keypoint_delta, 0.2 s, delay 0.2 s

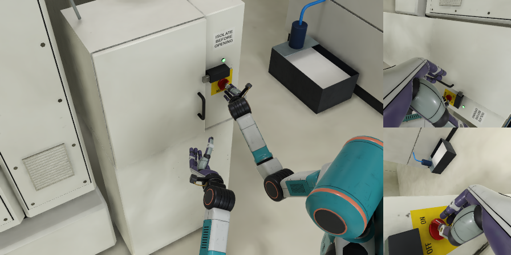R 146 1175 1387, -50 0 86, 60 72 35, 8, tips 15 36 122, 23 59 122, 4 59 123, -12 59 121, -27 58 108. L 22 1043 933, 9 -35 93, 50 -80 -35, 93, tips 15 10 122, 21 -103 119, 4 -105 123, -12 -106 119, -28 -102 98. Camera 2282, -1 72 70, 100 1 0

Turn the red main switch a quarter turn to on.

R538499433487484493516518509t500487500i499514501m500513500r500510499l500513500 L500500500m500500500r500500500
